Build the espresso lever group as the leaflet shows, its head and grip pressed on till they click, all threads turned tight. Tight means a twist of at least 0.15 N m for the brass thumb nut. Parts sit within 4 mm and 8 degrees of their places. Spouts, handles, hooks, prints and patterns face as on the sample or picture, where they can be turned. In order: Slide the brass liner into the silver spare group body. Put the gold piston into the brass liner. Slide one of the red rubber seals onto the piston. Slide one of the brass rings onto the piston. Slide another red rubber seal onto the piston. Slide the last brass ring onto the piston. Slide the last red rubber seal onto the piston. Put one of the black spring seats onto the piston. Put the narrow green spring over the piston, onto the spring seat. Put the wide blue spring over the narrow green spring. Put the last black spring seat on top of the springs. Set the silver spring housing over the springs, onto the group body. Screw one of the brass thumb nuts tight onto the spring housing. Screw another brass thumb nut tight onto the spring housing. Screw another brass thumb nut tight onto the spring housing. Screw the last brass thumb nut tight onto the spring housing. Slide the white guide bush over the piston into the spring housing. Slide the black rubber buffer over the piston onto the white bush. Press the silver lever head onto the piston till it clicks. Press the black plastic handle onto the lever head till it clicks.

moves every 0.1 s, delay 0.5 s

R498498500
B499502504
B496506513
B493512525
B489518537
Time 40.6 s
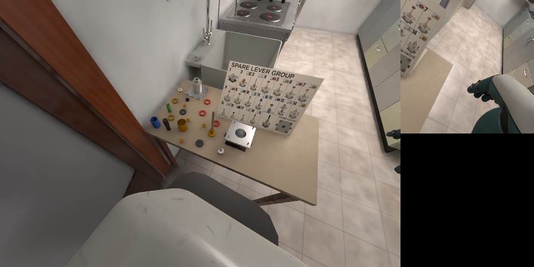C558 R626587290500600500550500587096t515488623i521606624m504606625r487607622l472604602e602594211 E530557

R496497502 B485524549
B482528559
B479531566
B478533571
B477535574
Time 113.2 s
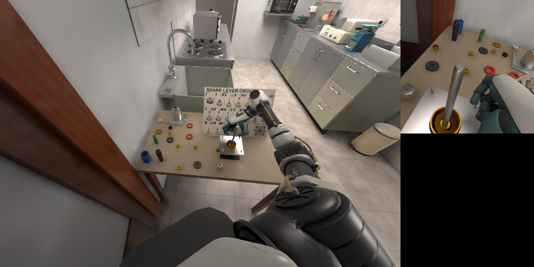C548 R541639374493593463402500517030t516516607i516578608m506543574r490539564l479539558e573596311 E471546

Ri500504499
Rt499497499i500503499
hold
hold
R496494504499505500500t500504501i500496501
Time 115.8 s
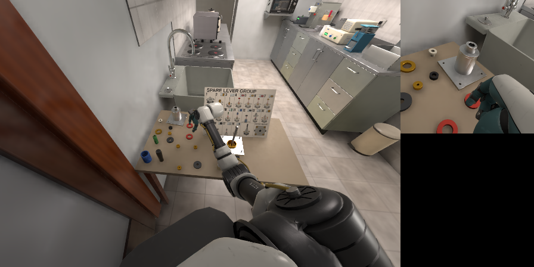C548 R481642396468595492469497595036t515512625i515581625m506544575r490540566l478539559e530620303 E471546

R515518535499516503500
R512514527499512503500
R508507514500507501500
hold
R502499499
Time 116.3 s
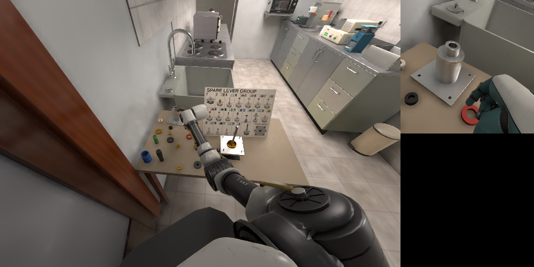C548 R475650411466594502502499600036t515512625i515581625m506544575r490540566l478539559e513615307 E471546

hold
hold
R500509499
R500520499
R500522498
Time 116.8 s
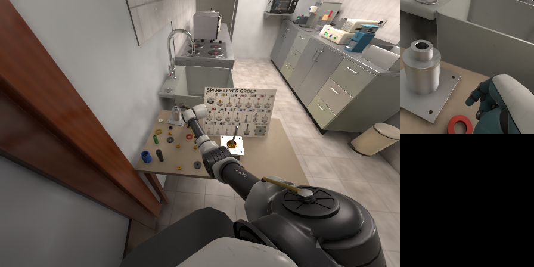C548 R479655420463593506517500599036t515512625i515581625m506544575r490540566l478539559e511607314 E471546

R500514499
R500506499
hold
Rt500501500
hold
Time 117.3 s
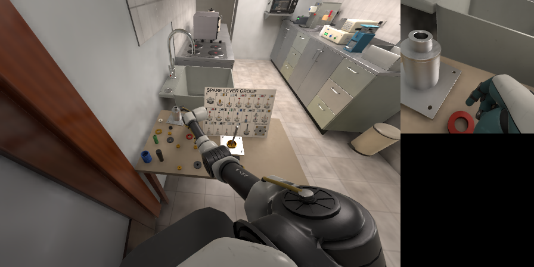C548 R479661420463593506517500599036t515512625i515581625m506544575r490540566l478539559e511607315 E471546

hold
R500499498t500511500i500495500
R500498498
Rt499504500i500495500
Rt499504500i500495500
Ri500495500
Rt499504499m500500499r500500499
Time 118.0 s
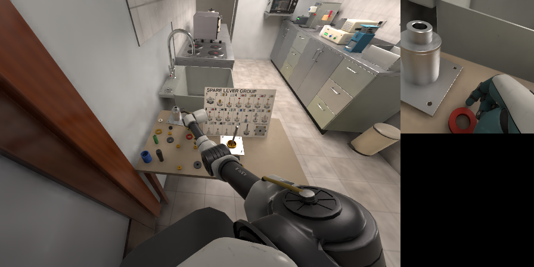C548 R479664421463593506517500599036t515511625i515581625m506544575r490540566l478539559e510605316 E471546

Rt499506499i500496499m500500497r500500497l500501498
Ri500496499l501500497
Rt500504499m500500497r500500497l501500497
R499497499i500497500m500500497r500500497l500500498
R499490499m500500497r500501498
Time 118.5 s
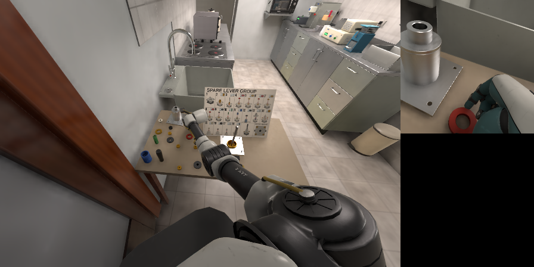C548 R479664420463593506517500599024t516520625i515574625m506544575r490540566l478539559e510606316 E471546

R499482499t500503500l500501499
R500479498t500502500r500501499
R500481498
R500487498t500501500m500500501r500500501l500500501
Ri500499500m500500502
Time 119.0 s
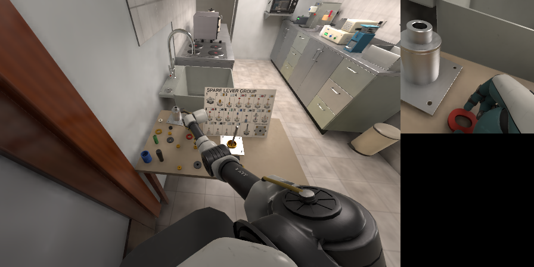C548 R479664420463593506517500599018t515524624i515571625m506544570r490540562l479539556e510606316 E471546

Rr500500502
Rt500501500m500500502l501499501
Ri500499500l501499501
R496493496500498501500m500500502r500500501
R489485490499493500500t500501500l500500501
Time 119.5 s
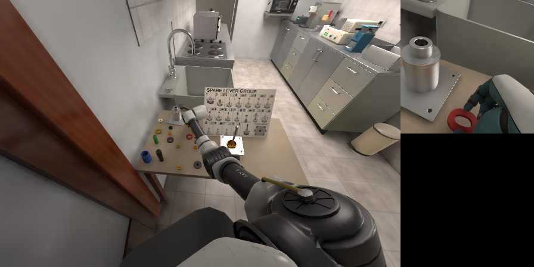C548 R479656420463593506517500599017t515525624i515570625m506544569r490541561l479540555e511607314 E471546

R487476482498487500500
R491470476498482500500r500500501
R504468473498480500500
R518468471499479500500
R530469471499479500500
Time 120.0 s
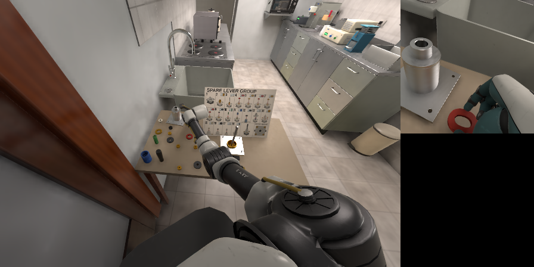C548 R478656420463593506516500599018t515524624i515571625m506543571r490541563l479539557e511607314 E471546

R536470470499479500500
R539470469499479500500
R540470469500478500500
R540469469500478500500
R540469469499479500500m500500501l500500501
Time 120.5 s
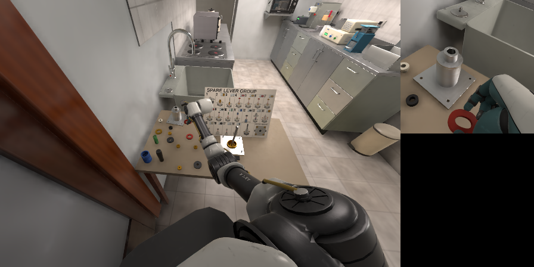C548 R478643409464593493488503599018t515524624i515571625m506543572r490541564l479539558e519613311 E471546

R539470469499479500500
R539470470499479500500
R540469469500479500500
R540469469500479500500
R539470470499479500500
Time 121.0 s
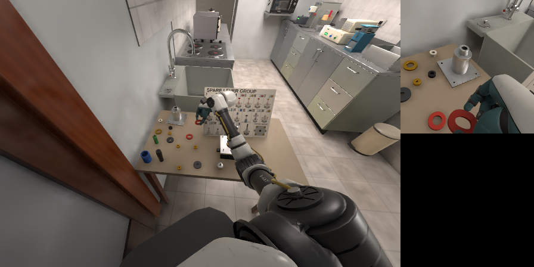C548 R496629394469593481454503589018t515524624i515571625m506543572r490541564l479539558e545613310 E471546

R538471471499480500500
R536474474499480501500
R533480480499480501500
R529489487500480502500
R526497494500480503500
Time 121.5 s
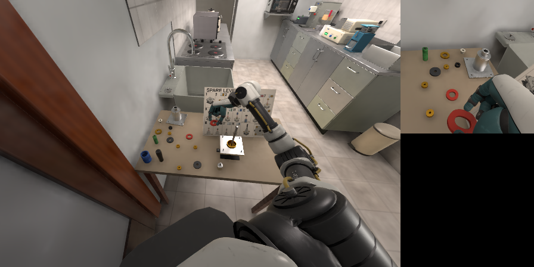C548 R516616378479593472426503567018t515524624i515571625m506543573r490541565l478539559e577596308 E471546

R520502499499482503500
R514504500499486502500
R508503500500491501500
R504501499500496500500
R501499498
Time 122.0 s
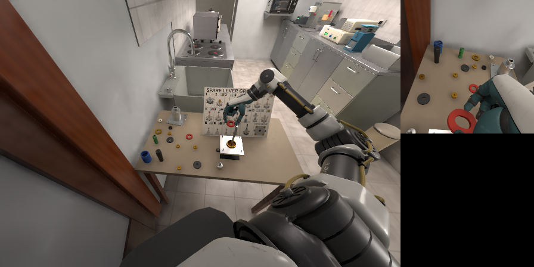C548 R533606367489593465407503537018t515524624i515571625m506543573r490541565l478539559e593573305 E471546

hold
hold
R500507500
R501517501
R501531500
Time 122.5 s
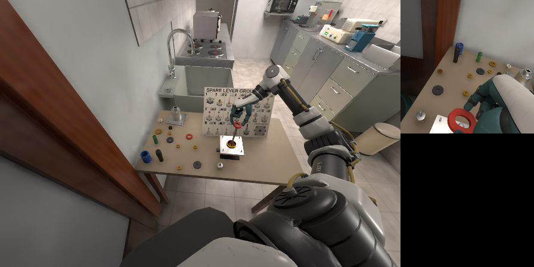C548 R540608367493593463401500517018t515524624i515571625m506543573r490541565l478539559e589579308 E471546

R500540500
R499547499
R499548499
R499544499
R499537499
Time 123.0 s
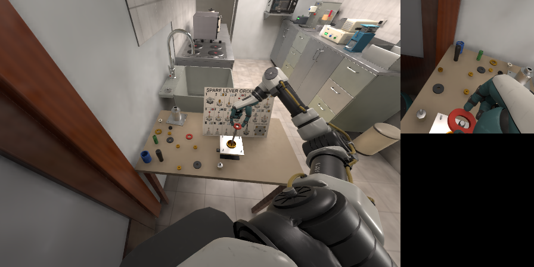C548 R540611368494593463402500517018t515524624i515571625m506543573r490541565l478539559e588580308 E471546

R499527499
R499519499
R499509499
hold
hold
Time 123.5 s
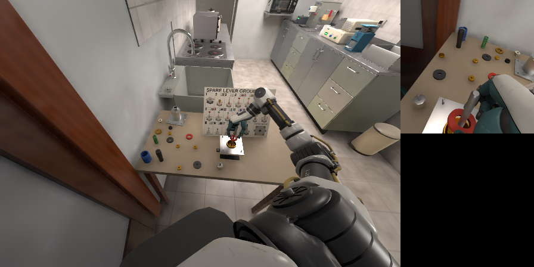C548 R540634368493592462402500517018t515524624i515571625m506543573r490541565l478539559e583592306 E471546

hold
Rt500499500i500500499
Rt500495500i500504500r500499501
Rt500490500i500509500m500500501
Rt500490500i500509500r500500501l500500501
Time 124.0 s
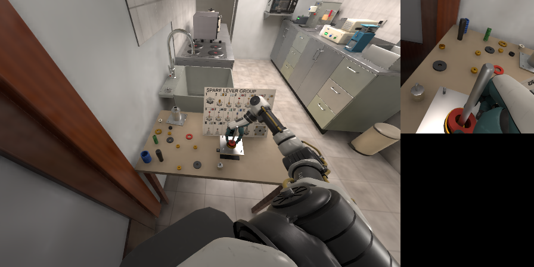C548 R540643368493593463402500517018t515524624i515571625m506543573r490541565l478539559e579597306 E471546

hold
Ri500503500
hold
Rt500499500
hold
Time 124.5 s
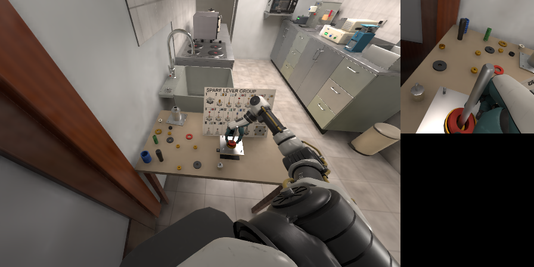C548 R540643368494593463402500517025t515519624i515575625m506543573r490540565l478539559e580597306 E471546

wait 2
R495498497500500503500
R490497495500500506500
R487497494501500508500
R487498494501500508500
R490500495
R494502497500500503500
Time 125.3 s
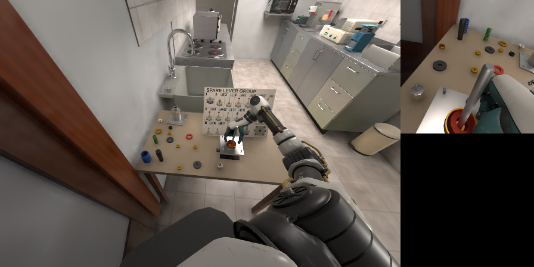C548 R540643368493593463402500517035t515512624i515582625m506543574r490540566l478539560e580596306 E471546

R497503498
R499504499
R499505499
R499505498
R500503498
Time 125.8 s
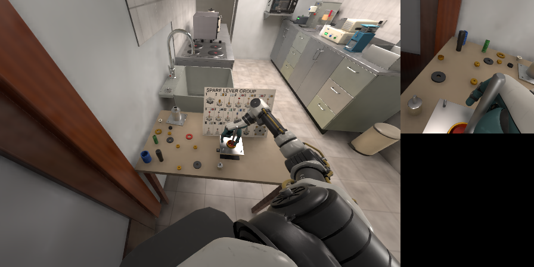C548 R534643366484592463402489517035t515512624i515582625m506543574r490540566l478539560e581597304 E471546

hold
hold
Rt501498500
hold
R501494499t501497500
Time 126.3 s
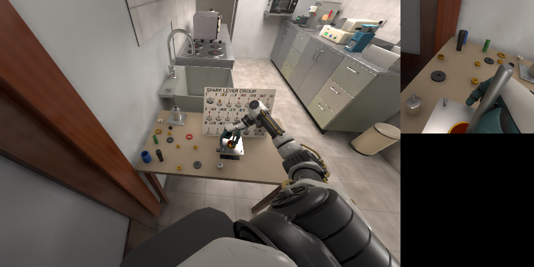C548 R534646366482591463402488517034t515513624i515582625m506543574r490540566l478539560e580598304 E471546

R502485499
R507477504
R515473512t501497500
R517475519t500499500
R512481521t500501500
R505488516
hold
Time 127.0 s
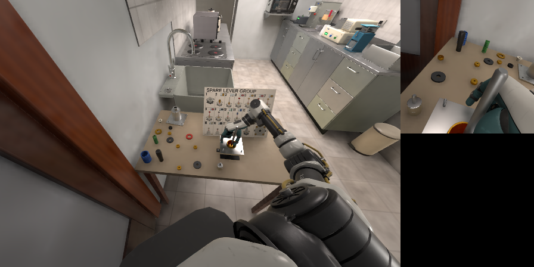C548 R535643366483591463402488517036t515512624i515582625m506543574r490540566l478539560e581597304 E471546

R499497501
R500498498
hold
hold
Rt500498501i500504501
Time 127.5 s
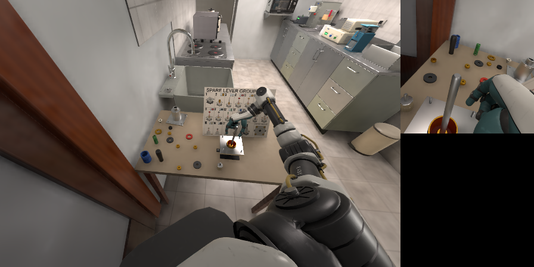C548 R541634375482591463402488517036t515511624i515582625m506543574r490540566l478539560e577593311 E471546

Rt500491501i500511501
Rt500482500i500519499
Rt500480498i501519498
Rt500485498
Ri500505499
hold
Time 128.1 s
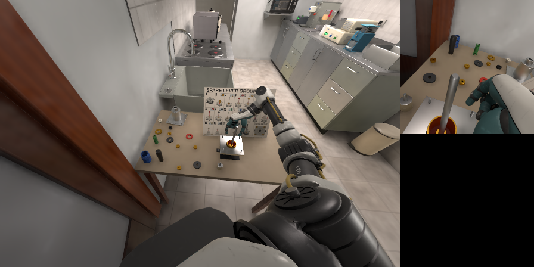C548 R541634375482591463402488517037t515511625i515583626m506543574r490540566l478539560e576593312 E471546

hold
R486499504500504499500t500509502i500495502
R471500510500510499500t500516502i500489502
R456501516499514498500i500489501
R450502519499517498500i500488496
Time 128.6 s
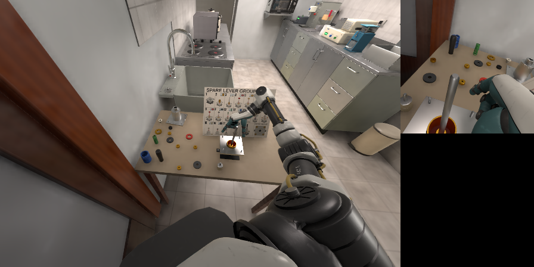C548 R541634375482591463402488517072t515488623i516605624m506543574r490540566l478539560e576593312 E471546

R446502521499519497500i500490491
R449502519499518497500t500500497i501487482
R456501516500515498500t500504493i500492487
R469501511500511499500t500509486
R483499505501506499500t501511487i499500500
